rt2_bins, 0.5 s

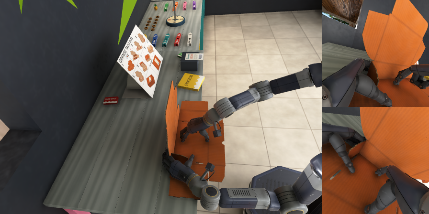R 562 123 17, 2 0 -100, 96 28 2, 96, tips 13 -8 122, 23 106 124, 7 106 126, -10 40 66, -22 39 60. L 600 234 24, 40 -81 -42, -90 -27 -34, 96, tips 27 14 123, 21 -103 125, 4 -107 125, -13 -107 122, -28 -105 102. Base. Camera 354 710 874, 37 -60 -70, -90 -42 -12

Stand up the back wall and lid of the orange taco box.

0 62 133 151 148 67 163 11 130 127 129 129 126 128 128 128 127 128 128 128 128 128 128 128 128 128 128 128 128 0 131 128 129 128 127 128 128 128 128 128 128 128 128 128 128 128 128 128
